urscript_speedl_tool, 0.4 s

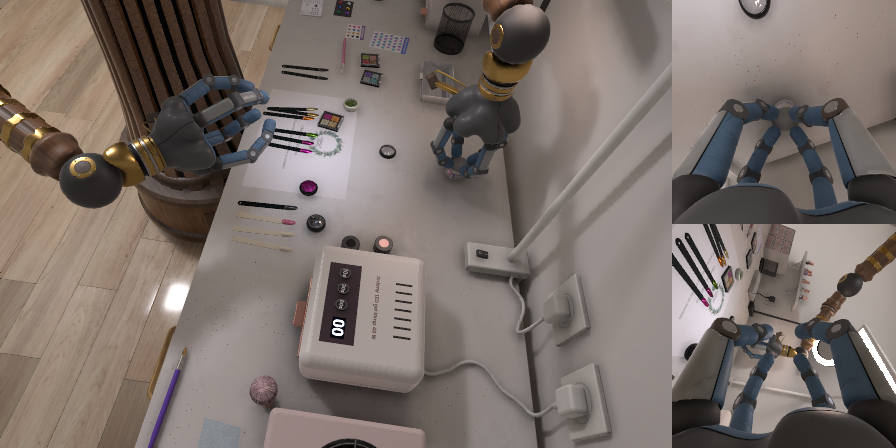R -106 521 571, 79 0 61, 29 -88 -38, 50, tips 0 -35 179, 35 0 179, 0 35 179, -35 0 179. L 299 645 583, 0 100 0, -18 0 98, 26, tips 0 23 177, 24 0 177, -1 -22 177, -25 1 177. Camera 1442, 6 84 54, 100 -7 0

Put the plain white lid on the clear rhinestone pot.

speedl(in_tool([0.000, 0.000, 0.000, 0.00, 0.00, 0.00]), a=5) # right
rq_move(190) # right
set_thumb([0.000, 0.000, 0.000]) # right
set_index([0.000, 0.000, 0.000]) # right
set_middle([0.000, 0.000, 0.000]) # right
set_ring([0.000, 0.000, 0.000]) # right
speedl(in_tool([0.003, 0.003, 0.001, 0.01, 0.01, 1.83]), a=5) # left
rq_move(241) # left
set_thumb([0.000, 0.000, 0.000]) # left
set_index([0.000, 0.000, 0.000]) # left
set_middle([0.000, 0.000, 0.000]) # left
set_ring([0.000, 0.000, 0.000]) # left
